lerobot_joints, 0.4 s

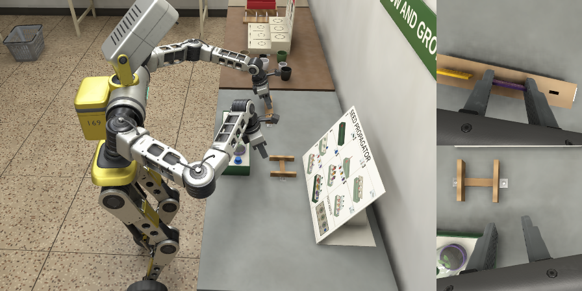R joints 82 42 -74 106 -111 89 54, 506 -158 173, 37 4 -93, 12 -99 0, 32. L joints 76 43 -85 67 76 -62 -161, 620 304 49, 37 -5 -93, -13 -99 0, 39. Torso joints 423. Base. Camera 292 -1135 1065, 4 75 -66, 100 -7 -2
{"right_j1.pos": 81.6, "right_j2.pos": 42.3, "right_j3.pos": -73.6, "right_j4.pos": 106.0, "right_j5.pos": -111.1, "right_j6.pos": 89.3, "right_j7.pos": 53.9, "right_grip.pos": 29, "left_j1.pos": 76.3, "left_j2.pos": 43.1, "left_j3.pos": -84.6, "left_j4.pos": 66.8, "left_j5.pos": 75.6, "left_j6.pos": -61.7, "left_j7.pos": -161.5, "left_grip.pos": 35, "t1.pos": 423.0, "forward.pos": 0.0, "left.pos": 0.0, "turn_left.pos": 0.0}

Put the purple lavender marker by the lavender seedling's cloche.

{"right_j1.pos": 81.5, "right_j2.pos": 42.3, "right_j3.pos": -73.6, "right_j4.pos": 106.1, "right_j5.pos": -111.1, "right_j6.pos": 89.2, "right_j7.pos": 53.9, "right_grip.pos": 29, "left_j1.pos": 79.9, "left_j2.pos": 44.2, "left_j3.pos": -85.6, "left_j4.pos": 68.9, "left_j5.pos": 77.2, "left_j6.pos": -64.3, "left_j7.pos": -160.8, "left_grip.pos": 30, "t1.pos": 423.4, "forward.pos": 0.2, "left.pos": 0.0, "turn_left.pos": 0.0}
